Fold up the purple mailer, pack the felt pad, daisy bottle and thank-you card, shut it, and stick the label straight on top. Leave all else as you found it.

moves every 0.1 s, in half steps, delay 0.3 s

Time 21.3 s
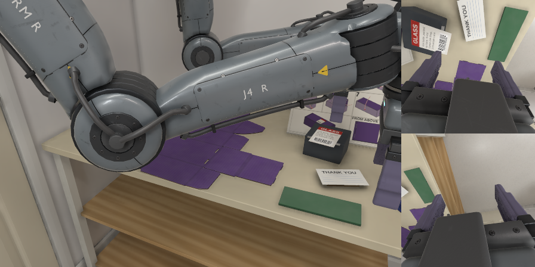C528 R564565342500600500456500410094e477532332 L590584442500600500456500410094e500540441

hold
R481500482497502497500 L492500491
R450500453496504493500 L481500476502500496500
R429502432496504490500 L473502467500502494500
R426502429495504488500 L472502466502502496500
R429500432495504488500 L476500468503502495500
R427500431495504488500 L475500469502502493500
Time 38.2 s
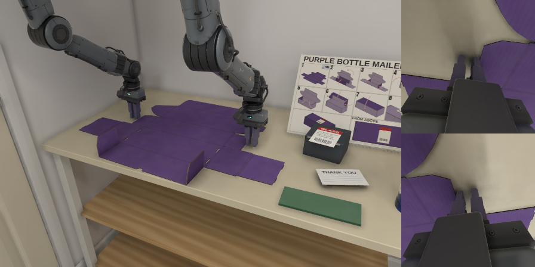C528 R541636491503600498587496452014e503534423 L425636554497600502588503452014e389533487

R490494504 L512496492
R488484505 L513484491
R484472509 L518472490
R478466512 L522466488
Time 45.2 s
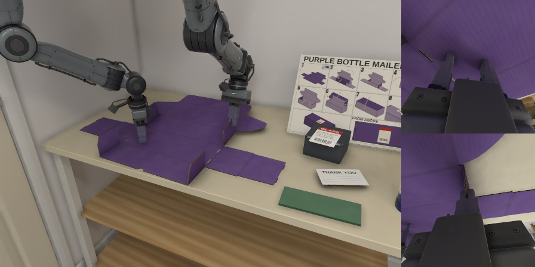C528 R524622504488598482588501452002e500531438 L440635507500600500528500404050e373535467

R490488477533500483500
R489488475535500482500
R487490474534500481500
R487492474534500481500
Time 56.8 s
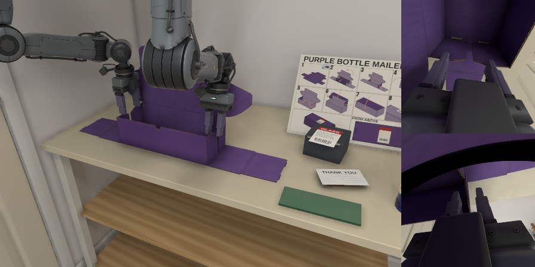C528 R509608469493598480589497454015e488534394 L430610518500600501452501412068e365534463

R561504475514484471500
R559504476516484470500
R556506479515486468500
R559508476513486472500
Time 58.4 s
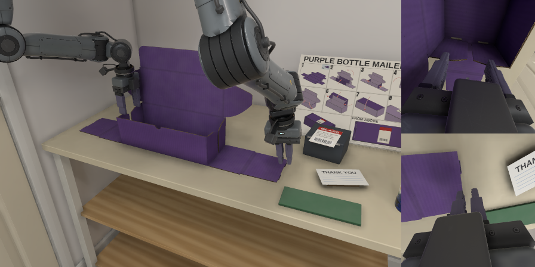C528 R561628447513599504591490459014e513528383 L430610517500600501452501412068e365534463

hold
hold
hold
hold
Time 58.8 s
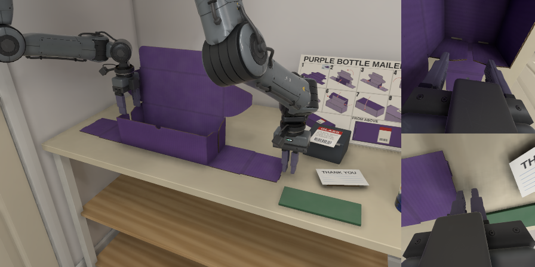C528 R563632445503600499588497453014e514529389 L431610518500600501452501412068e365534463

R500500494
hold
hold
R502500496
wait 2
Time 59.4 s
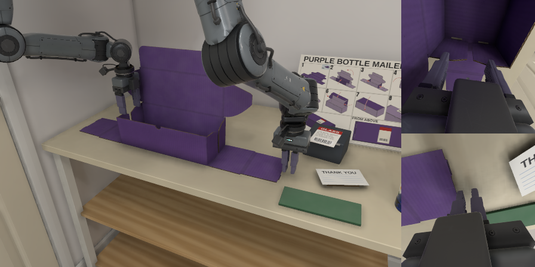C528 R563632445503600498588496453014e514529389 L431610518500600501452501412068e365534463

R503510503
R508518509500498500500
R511520512500496500500
R507518510
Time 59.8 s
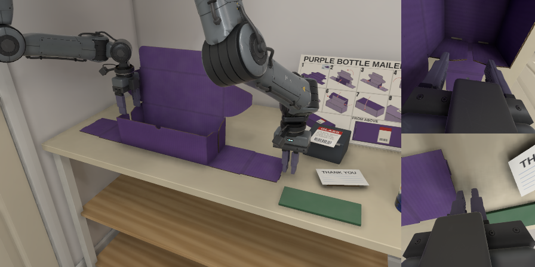C528 R563633445503600498588496453014e515529389 L431610518500600501452501412068e365534463

R495510510500498500500
R485504508
R484504509
hold
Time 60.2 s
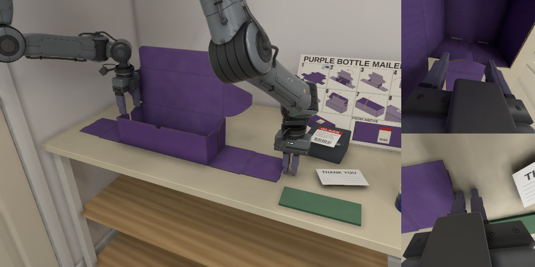C528 R564636447503600498589496455013e517530393 L431610517500600501452501412068e365534463

R494496500
R494484500
R493472501
R489466502
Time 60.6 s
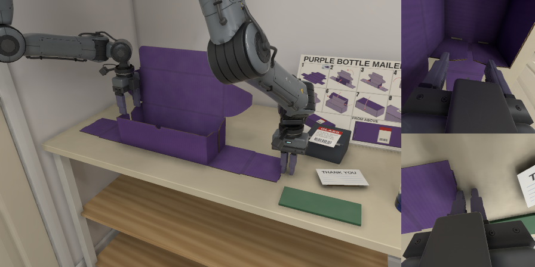C528 R563636449503600498589496455013e517530393 L431610517500600501452501412068e365534463

R484460506
R478454509
R471452513
R462454515
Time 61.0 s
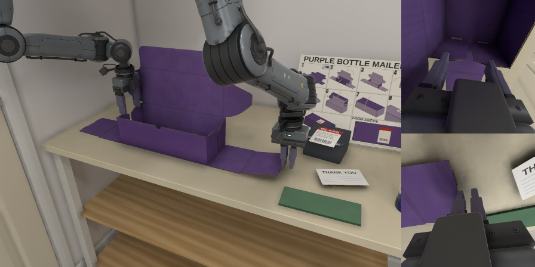C528 R562628449504600498589496455013e514530390 L431610517500600501452501412068e365534463

R454458520
R454470520
R490502501
R532536479
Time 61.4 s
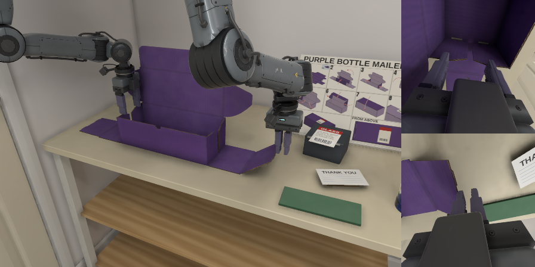C528 R556617452504600498589495455013e506531389 L431610517500600501452501412068e365534463

R548558470
R545564473
R535568479
R519568485
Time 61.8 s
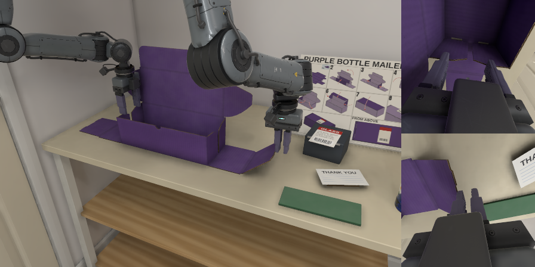C528 R560622450503600498589496455014e511531389 L431610517500600501452501412068e365534463

R508542491
hold
hold
hold
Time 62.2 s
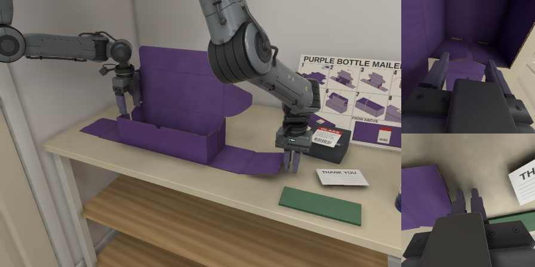C528 R565635448503600499589497455014e518530393 L431610517500600501452501412068e365534463

R490498501
R480494507
R478482509
R483468508
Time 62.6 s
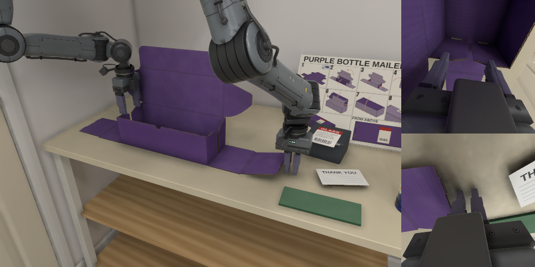C528 R565635448503600499589497455014e517530392 L431610517500600501452501412068e365534463

R481464506
R477466510
R471468513
R469472514500500500540
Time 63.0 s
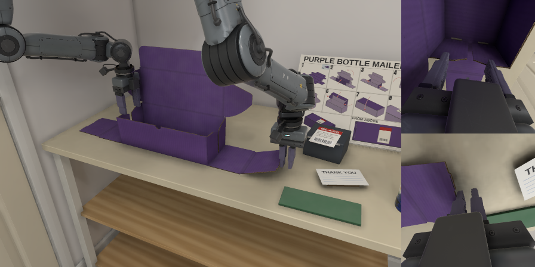C528 R561628450504600498589496455013e513530390 L431610517500600501452501412068e365534463

R477486510501500501540
R487500504501500501540
R490506501501500501540
R484510503501500501540
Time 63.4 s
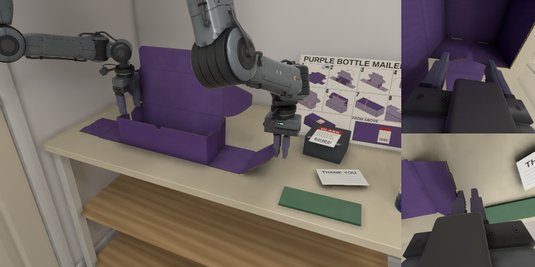C528 R557622452504600498589496455013e509531388 L431610517500600501452501412068e365534463

R477514507500500503540
R474518510500500503540
R480514505501500501540
hold
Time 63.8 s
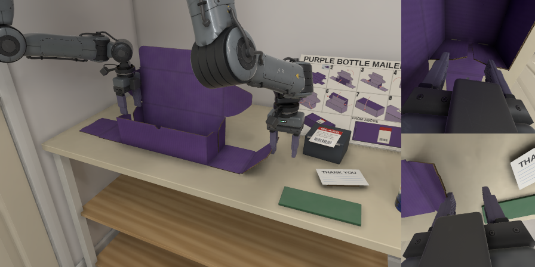C528 R558621451504600498589496455054e509531389 L431610517500600501452501412068e365534463

L496514490497500500500
R476522506
R477540504500502500500
R473560508501502501500
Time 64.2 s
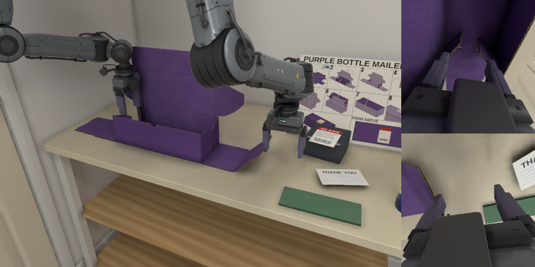C528 R558621452503600499589497455091e508531389 L430610518500600501453501412068e364534463

R458570516503500503500 L498512489
R506484495499500499500 L487500506500500503500
L499488511
hold
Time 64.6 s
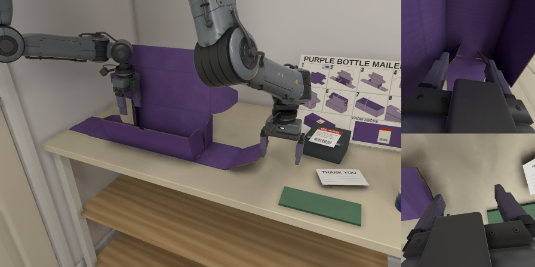C528 R553631453500600500589500455093e510531391 L429611516499600501453501412068e364534464

hold
hold
hold
hold
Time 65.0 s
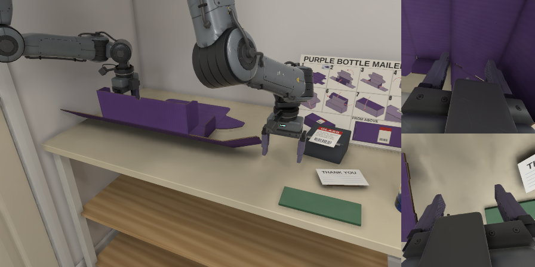C528 R557624452501600499589499455094e510531390 L429610518499600502453501412068e364534464

R504480499500498500500 L486522505499494499500
R510454499501496501460 L475542509497488497500
R504438504500496500460 L476546500
R491432514497498500460 L485544489499496499500
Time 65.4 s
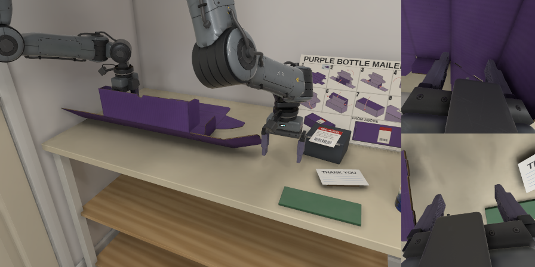C528 R558622451502600499590498456094e510531390 L428612518499600501455501411068e364534464

R472436523496498498500 L488546484
R456444532495500497460 L491546484
R441462542495500497460 L491546484
R432478550495500497471 L492544488
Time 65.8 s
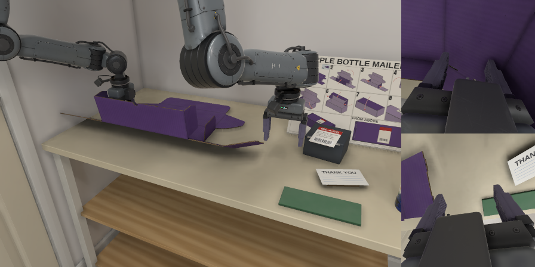C528 R556607454502600498591497458075e501533395 L425622516500600500459500409068e360533467

R429486550495500497500 L495540491
R434488546496500498500 L497536494
R460494528 L500530497
R487498509 L501522499
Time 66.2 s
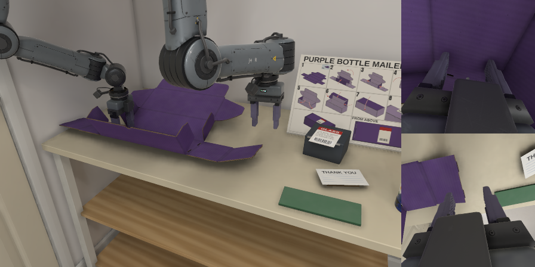C528 R542601464505600495590493458042e493535399 L423632514500600500459500409068e359532470

L515512492
L525512486
L534512481
L532512479
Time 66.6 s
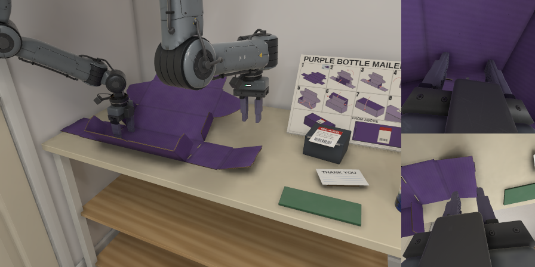C528 R536600468505600494590493458032e492535400 L423635514500600500459500409068e360532472

L531512478
L532512476
L532512476
L531512478
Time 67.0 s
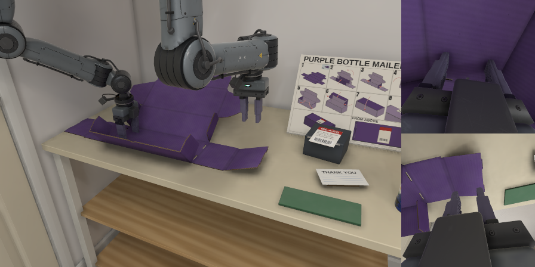C528 R536600468505600494590493458032e492535400 L429635511500600500459500409068e364533472

L531512478
L529512479
hold
hold
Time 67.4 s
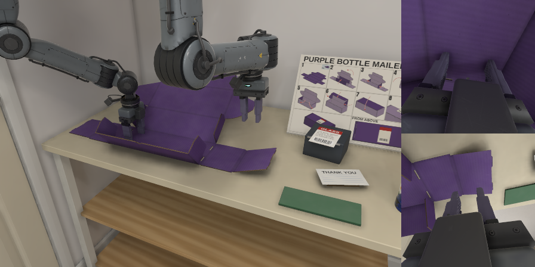C528 R536600468505600494590493458032e492535400 L435635509500600500459500409068e367534472

L500512492
hold
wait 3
R501500499
hold
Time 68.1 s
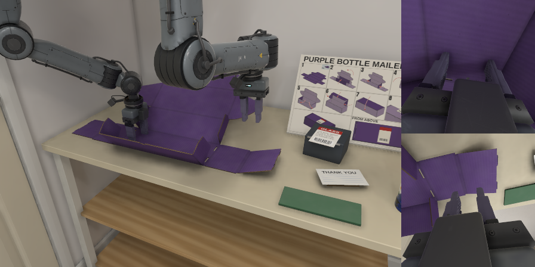C528 R536600468505600494590493458032e492535400 L437635508500600500459500409068e368534472

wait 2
R489496539502502496500
R476492581502504493500
R472494595500504492500
R471500588499502496500
R473508572491500508500
R473514559482498522500
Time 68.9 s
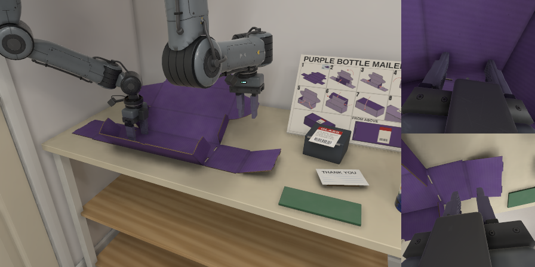C528 R532599479508599494589490456032e499535405 L437635508500600500459500409068e368534472

R471518555479496527500
R473520554477496526500
R475524547479496524500
R477526537482496522500
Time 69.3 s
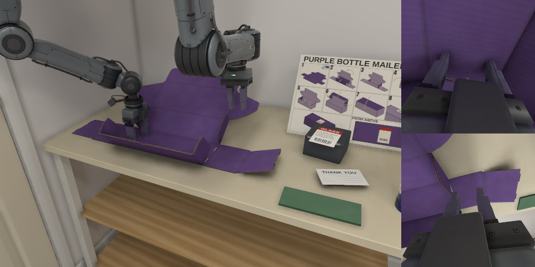C528 R526601495499599485590494457032e498534427 L437635508500600500459500409068e368534472

R482534513489498512500
R489542494
R491548481500500500500
R494544484
